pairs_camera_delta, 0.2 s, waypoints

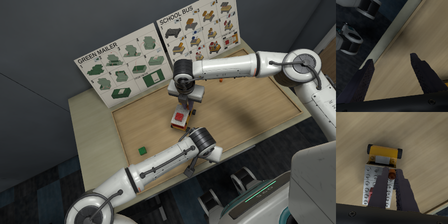R 91 -23 751, 17 39 91, 92 26 -28, 14. L 135 182 689, 17 39 90, -92 -26 29, 73. Base. Camera 811, -17 -39 -90

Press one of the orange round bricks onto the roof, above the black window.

R: position x=+1 y=+1 z=+4 rotation rx=+0.0 ry=+0.1 rz=+0.0 grip=-14 | L: position x=+0 y=+0 z=+0 | base forward=+0 left=+0 turn_left=+0.0
